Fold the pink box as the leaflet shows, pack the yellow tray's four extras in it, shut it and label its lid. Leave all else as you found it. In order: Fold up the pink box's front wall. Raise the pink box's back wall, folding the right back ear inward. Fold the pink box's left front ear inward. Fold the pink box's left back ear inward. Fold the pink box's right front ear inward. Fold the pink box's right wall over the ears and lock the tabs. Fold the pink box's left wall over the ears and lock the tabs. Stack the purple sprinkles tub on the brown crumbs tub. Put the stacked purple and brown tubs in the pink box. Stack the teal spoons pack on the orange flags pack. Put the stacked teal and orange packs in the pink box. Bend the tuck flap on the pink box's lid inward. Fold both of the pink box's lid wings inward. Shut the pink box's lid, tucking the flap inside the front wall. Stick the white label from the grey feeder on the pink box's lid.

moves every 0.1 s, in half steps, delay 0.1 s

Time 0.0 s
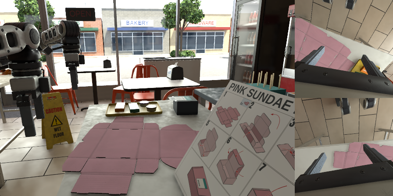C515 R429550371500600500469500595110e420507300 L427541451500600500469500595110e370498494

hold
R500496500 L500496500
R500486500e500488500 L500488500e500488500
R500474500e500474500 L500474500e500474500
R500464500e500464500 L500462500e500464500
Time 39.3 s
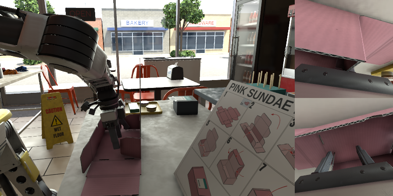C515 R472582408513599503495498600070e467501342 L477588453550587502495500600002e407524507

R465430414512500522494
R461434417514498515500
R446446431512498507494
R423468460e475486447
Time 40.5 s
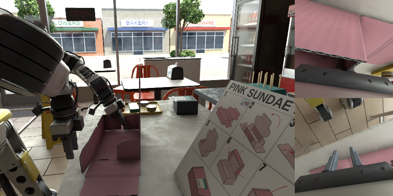C515 R441584390500599514496486599028e460505317 L477588453550587502496500600002e406524507

R557514443500500500494
R572502452
R575500478500500500494
R572500506
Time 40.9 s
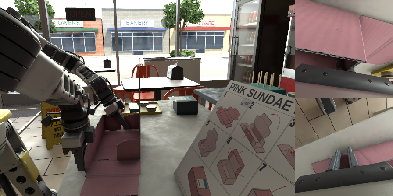C515 R454587381500599514496486599016e457502309 L477588453550587503495500600002e406524507

R565500526500500500494
R550498547e526498549
R535498561500500500497e528500559
R518500561
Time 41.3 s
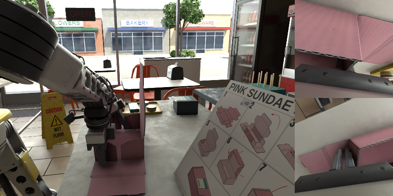C515 R466587388500599514495486599003e460500315 L477588453550587503494500600003e407524507

R502500553500500500497
R486500547
R478500541
R473500532
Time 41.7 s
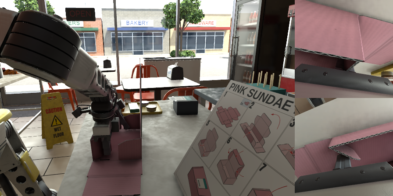C515 R466587400499599514495486599000e464502326 L477588453550587502495500600002e407524507

R473500524
R483500513
hold
hold
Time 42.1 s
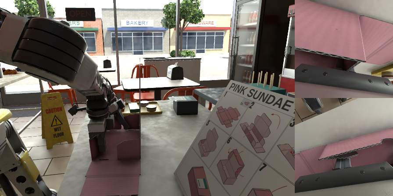C515 R461587404500599514495486599000e465504330 L477588453550587502496500600002e407524507

hold
R527492470513500501500e489488451
R554482438523500500500e474476403
R555470419527500501500e458470383
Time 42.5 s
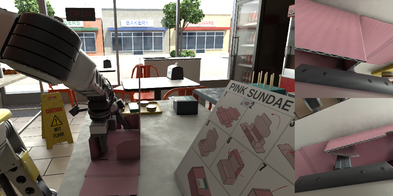C515 R466585400499598520496480598000e464503326 L477588453550587502496500600002e407524507

R543458414527500501500e444472384
R533442413519500501500e442462400
R520430414506500500500
R512424420494500500500 L501504502496500499500
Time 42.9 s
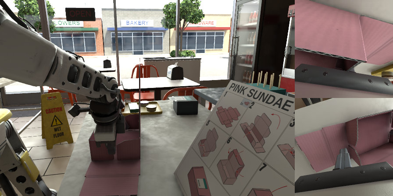C515 R474574381499593536496464593000e453495302 L477588453550587502496500600002e406524507

R505424426487500499510 L501504502490500501500
R503434433488500501507 L501504502482500501500
R503448441490500501500 L499506502473500499500
R502462452 L499506504465500499500
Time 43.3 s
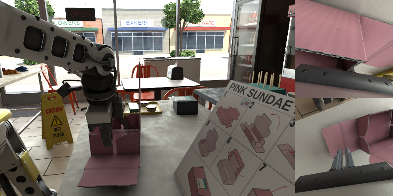C515 R475559365499596529496471596004e442488289 L477588453550586493496510599002e404523509

R502470460501500502510 L499506504458500499500
R502470475509500502500 L499506504456500499500e470484527
R501464489515500500517 L497504505456500499500
R502462508523500500500 L497504505461498500500
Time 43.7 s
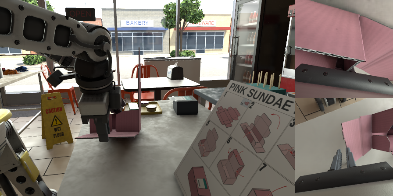C515 R476551358499595533496467594021e434486284 L477587454551579467497540591002e397520515

R500464525529500500505 L500502506467498501500
R499476542532500502500 L502500506479498499500
R498488554532498502508
R499496552530500502500 L501502502502500501500
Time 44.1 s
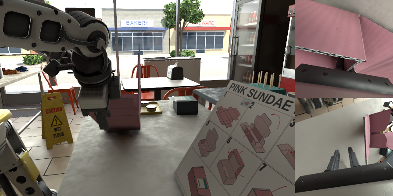C515 R475544364498585552496448585034e430486281 L477587455552571452497558582002e395517517

R499500542523500502511 L499502498511500501500
R499506527515500500500 L499502496525500502500
R498514517506500500508 L498502494536500503500
R498528523e522500513 L498502494540500502500
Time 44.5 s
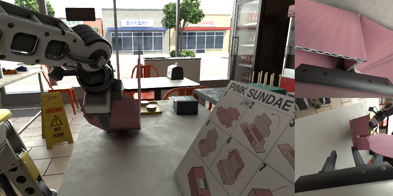C515 R475545372497576564496436576053e432488282 L477587455552577463497545589002e395518517

R499542535500500500504 L500502494542500503500
R499552550 L501504496542500503500
R498560556498500501503 L501504496538500502500e538508473
R497562559 L501506496532500502500
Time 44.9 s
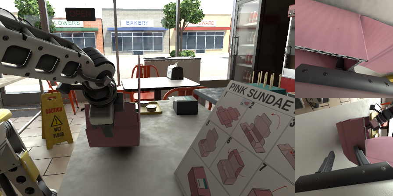C515 R475555381497576565497435576059e438489286 L477587454551585488496516599002e401522512

R497558557 L501506496525500502500
R499536533 L499506498515500502500
R501512510
hold
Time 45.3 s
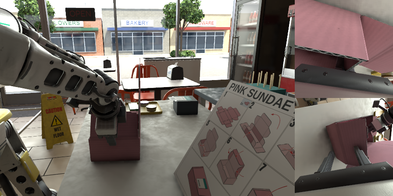C515 R474565390497577564497436577059e448494295 L477587453550586502495500600002e407523508

hold
R497512528506500498508
R495524551508500500509
R494524549494500502500e539502545
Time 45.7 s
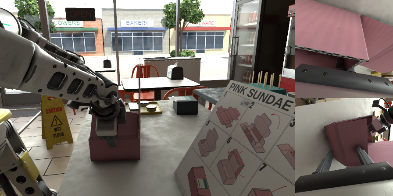C515 R474567394498575566497434575068e448495296 L477587453551586502496501600002e407523508

R496522532475500500500e548478557
R499520519460500498500e548472564
R499520511452500498496e549470576
R502526506449500497500
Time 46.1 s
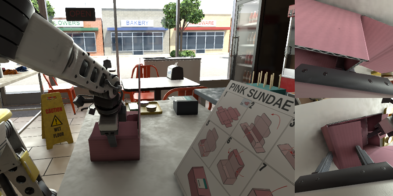C515 R473571400498587549497450587068e458493308 L477587453550586502496500600002e407523508

R502534501449500497487
R503538497449502497500
R502544491450502499463
R502550483456500499500
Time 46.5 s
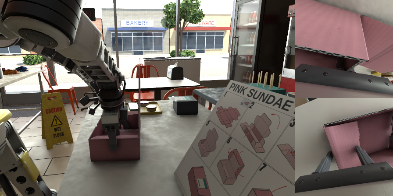C515 R473578400500599514497486599058e466489327 L477587453550586502495500600002e407523508

R500554485471498500500
R499544490492500500500
R500524494509500495493
R508510490510500475500
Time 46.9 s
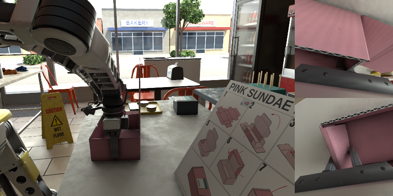C515 R474586397501600497497503600030e468493339 L477587454550586503495500600003e407523508

R515506486502500454490e501486498
R519500485500500444500e501500502
R520498489500500446490e495532497
R514500492499502467490
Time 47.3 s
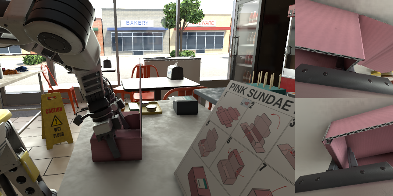C515 R476586395533594502496500600016e468492336 L477587454550586503495500600002e407523508

R507504496499502488494
R506510498
R504518499
R500528500
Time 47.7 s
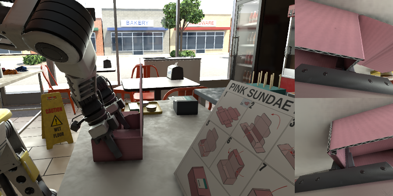C515 R477586394543590502496500600010e467496335 L478587454550586503494500600002e407523507

R496534499
R493536498
R491540498
R491542498
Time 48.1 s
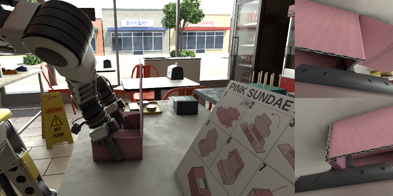C515 R477588395542591502496500600010e467498336 L478587454550586503494500600002e407523507

R491542498
hold
hold
hold
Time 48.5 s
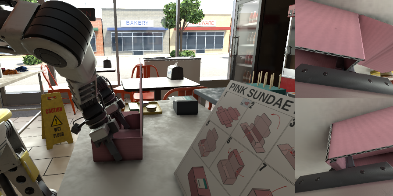C515 R477589395541591502496500600010e467498336 L478587454550586503494500600002e407523507

R506520500501498496500 L498502499498500501523
R517504502501494496500 L496494501499498502500
R521500501 L486464502499498511500
L476434502497500519500
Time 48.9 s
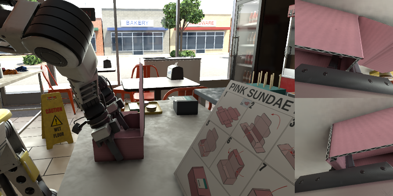C515 R478589395540592503493500600010e467497335 L476586454548587503493500600025e407523508

R506502498500500494500 L475414507491504529500
R504502499e502498506 L482410517485506537500
L487424545476508542500
L493444574468506544481
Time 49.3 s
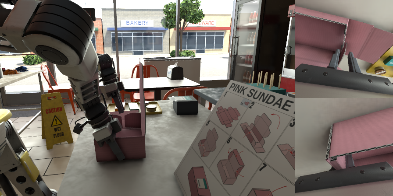C515 R479588395541591503493500600009e467497335 L471568457527596494495507600025e408513512

R501504498503500497500 L496458592469504533500
R501504498508500498500 L495470599479502522500e468470527
R503504497516500500500 L495478588487502514500e473472522
R503502495527500499500 L497478573492500508506e481484513
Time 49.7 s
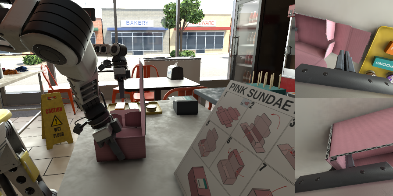C515 R479588395541591507493496600009e467496334 L470559477505597475494525597003e402505519

R503502495537500500500 L497476557495500505500e486488510
R501500496544500501500 L497474542496500501506
R501498496546500500500 L499470527492500500500
R501496496544498501500 L501464512485500500507
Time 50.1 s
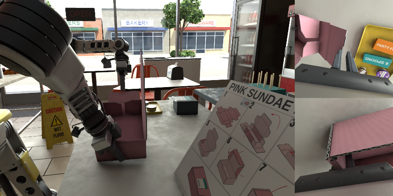C515 R480588394540586532494468595009e463499320 L469554489502595470494530595014e398502522

R503496495542498501500 L500462494479500497500
R500494494535500501500 L500462477472500497505
R498494494523500500500 L504476460468500498500
L504490447467500499508
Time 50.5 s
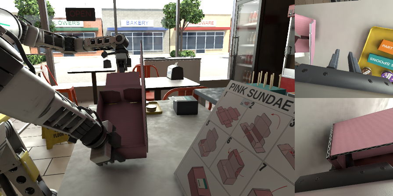C515 R480587393538575554494443582009e453505305 L469545486504588453494547588026e396501523

R502500501496500499500e508492508 L503498448471500500500
R501500504487500499500e521486523 L503500458477500500511
R499500504475500498500 L503504472485500500500
R499500504464500497500 L502514483494500500507
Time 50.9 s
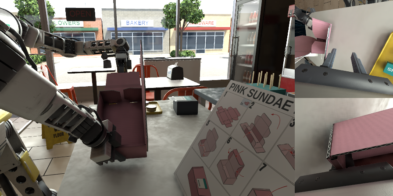C515 R480587393539577550494448585009e454504305 L470545476504577437495563577045e397504522

R499500504458500497500e549464574 L500530477
R499500502456500497500 L501542465500500500505
R501502502458500497500 L504552451
R499504502462500496500e522496569 L503560443500500500503
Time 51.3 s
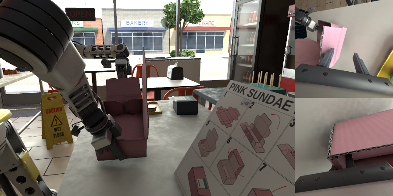C515 R480587394541588524493477597009e463497320 L470552470504576436495565576057e398507521

R499506504468500496500 L502562439
R497508505475500498500 L503558443
R499506502485498500500 L503536466
L501512489
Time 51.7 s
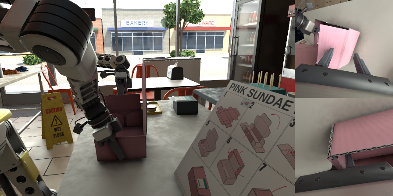C515 R479588395542591504493499600009e467497334 L471565457504576436495565576059e401514516

R500504500499500498500
hold
hold
R502508499497500503500
R504508501496498507500 L501500496500500500508
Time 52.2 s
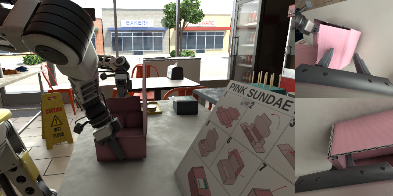C515 R479588395542591503493500600009e467496335 L471565457504576436495565576059e401515516

R504506501497498505500 L510510477496500499500
L521520455491500498500e525516479
L520524457506500500500
R501504502500500500500 L513522472525500502500
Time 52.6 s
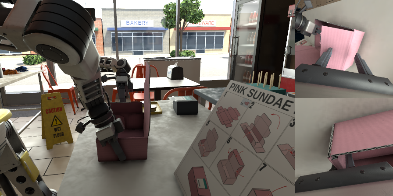C515 R480589395538592502492502600010e467496335 L473568452505574433495567574067e404517513

L506520482538500502500
L501520489547500504497
L501526496551500503500
L500532500551500503491
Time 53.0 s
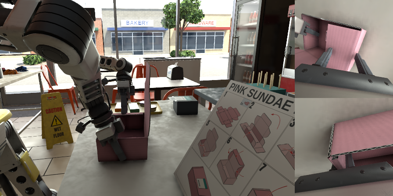C515 R480589395538592501493502600009e467496335 L475572447503589455494545589064e412514509

L501538504551500503500
L499546504549500504476
L500554515540500504500
L496562507528502503500
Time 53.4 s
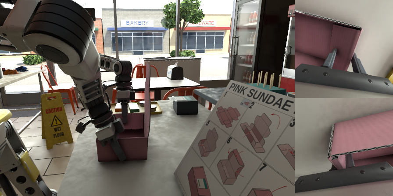C515 R480589394538592501493502600010e467496335 L475579450501600493493507600034e422512501

L496550507508500500500
L499528502491500496493e485508512
L506512507489500476500e473500532
L512508513500500454490
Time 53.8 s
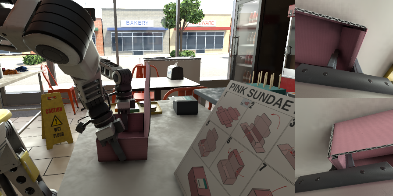C515 R480589394538593501493502600009e467496335 L475586451502600502494498600029e424514498

L517502518506500445490
L519500516504498447490
L513502511503498466490
L506506507503498487492
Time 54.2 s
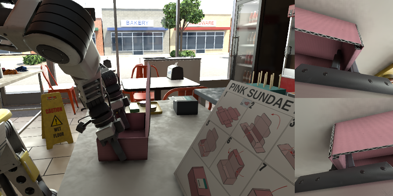C515 R480589395538593501493502600010e467496336 L478586453537593501494501600016e415515507

L505512505
L502520501
L501530502
L496540501
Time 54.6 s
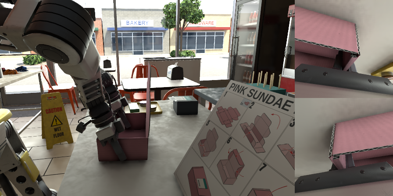C515 R480589395538593501493502600010e467496336 L479586454543590502494500600010e413516507

L492544502501498502500
L490544501
L488546501
L488548501
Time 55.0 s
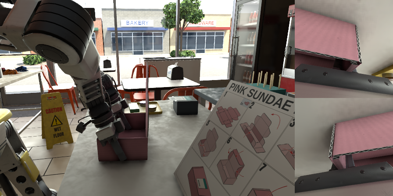C515 R480589395538593501493502600010e467496336 L479588454543590502494500600010e413517507

hold
hold
hold
hold
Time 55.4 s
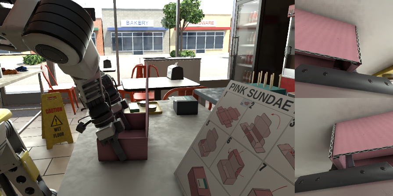C515 R480589395538593501493502600010e467496336 L479588454542591502494500600010e413517506

R501502502 L496524501
R507500502 L503506503
R532498512500488500500 L511500511499490498500
R558498524500480500500 L518500522501480496500
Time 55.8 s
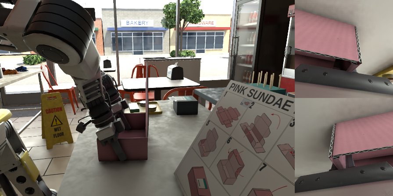C515 R481589395538593501493502600010e467496336 L478588454541591502494500600010e413517506

R564500530500476500500e503486520 L519500526501476496500e505500495
R558500530500476500516e504488522 L518502522499478498516e507498494
R536500519e502496516 L512502515499486498500
R510500508501494498500
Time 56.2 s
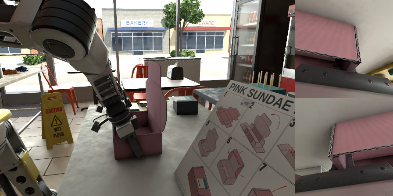C515 R494588400537593507478502597012e468494339 L482588458541591509479500598021e415517505

R502500499
hold
hold
hold
R493458498499504504500 L496462499500504506500
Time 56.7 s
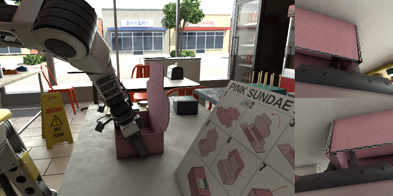C515 R495588401538592508475502597026e468494340 L483588459541591510476500597025e415517505

R488414495500506508500 L491418498497506513500
R490398494501502510500e499430471 L490402503495504514500e503472512
R494406491502496508503e493434467 L493414514497502513508e503452520
R507424481506476500500e485450442 L501444551499500511500e491448529
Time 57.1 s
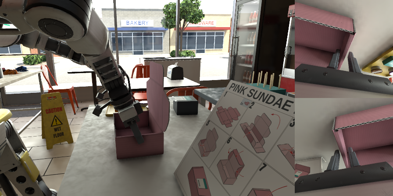C515 R493573400533594508477500597026e468484335 L481574459535593507479500598025e415512508

R523440471513454494500e476468417 L509470589499496504508e469466537
R531452463516442491500e467478407 L512492607498492501500e456482539
R532456458516440491504 L515502612500490500508e461486531
R530460459514442490500 L518506605502490499500
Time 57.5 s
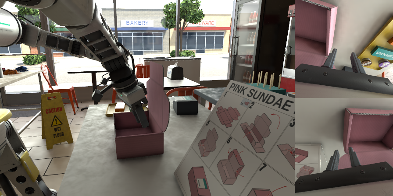C515 R497559394531592525450493586029e463476319 L483566475530595507476500597042e410504515

R531464463514446490500 L518504597502492499500
R529466468514448490500e469528446 L515506593500492500509
R530464471514448490500e474548455 L515508595499492498500
R528464474512446491505e482554470 L516510597499492498508
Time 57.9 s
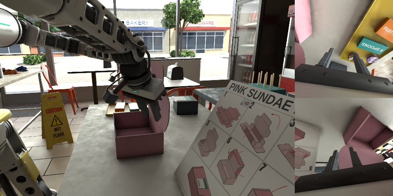C515 R504550386522586547419490558033e455478304 L486567498530595510469500595059e404502519

R530462482514442490500e496544493 L518510605502490499500e494500502
R533456493518436489500 L520510615502490499508e507500496
R535452514519432487500 L520510621500490500500e518502491
R536452536519432487500 L520508623499488498500e527504485
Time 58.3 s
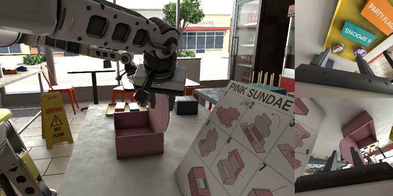C515 R511541382504578562402492517038e454487302 L490569521530595512463500593075e403502520

R526466535514450490500 L514506591
R510486516505478495503 L506502540502496499500
hold
hold
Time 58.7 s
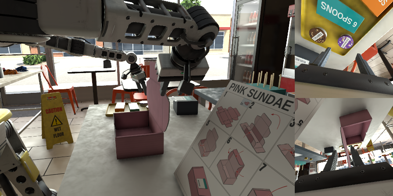C515 R516534388485572568402498480041e462489315 L493570540529595513458501591075e408503517

R500502500500500500500
hold
hold
hold
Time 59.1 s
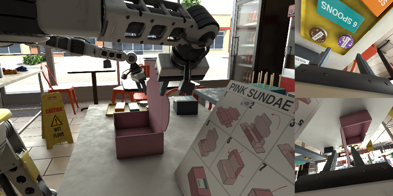C515 R516534387485572568402499480041e462489315 L493570540529595514457500590075e408503517

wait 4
L498526501
L496552501
L498562501
L500554500
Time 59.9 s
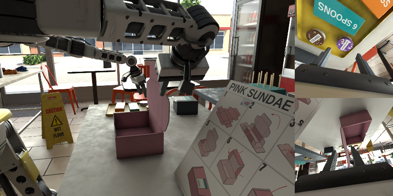C515 R516534387485572568402499480041e462489315 L492576540529595514457500590075e409505515

L500540500
L500526500
L500512500
hold
